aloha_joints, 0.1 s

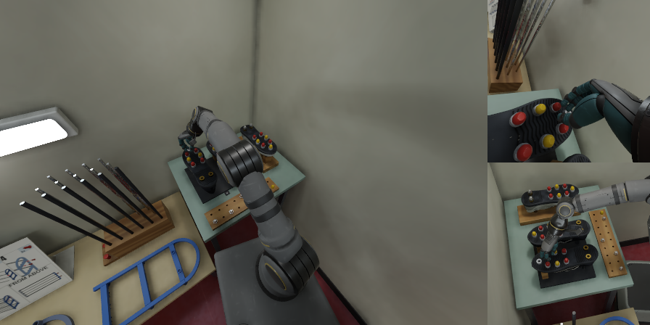R joints -21 42 -14 66 42 49 -58, 613 200 969, 1 0 -100, 65 76 0, 12, tips 13 27 104, 20 52 105, 6 52 105. Torso joints 519. Base. Camera 15 135 1489, 63 -21 -75, -32 -95 0
[-0.371, 0.731, -0.253, 1.146, 0.741, 0.853, -1.019, 0.15, 0.013, 0.027, 0.104, 0.020, 0.052, 0.105, 0.006, 0.052, 0.105, 0.519, 0.000, 0.000, 0.000]

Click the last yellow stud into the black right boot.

[-0.376, 0.522, -0.313, 1.475, 0.784, 0.749, -1.078, 0.30, 0.012, 0.021, 0.104, 0.020, 0.058, 0.105, 0.005, 0.058, 0.105, 0.520, 0.000, 0.000, 0.000]
